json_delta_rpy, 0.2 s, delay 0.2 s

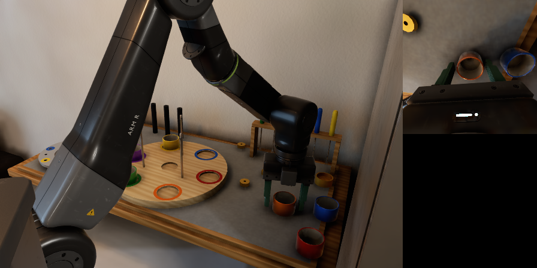R 227 -483 36, 0 0 -100, -43 -90 0, 68. Base. Camera -337 -146 511, 88 -21 -42, -23 -97 -1

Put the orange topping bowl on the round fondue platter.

{"arm": {"position": {"x": 0.2, "y": -0.9, "z": 0.2}, "grip": 0.44}}
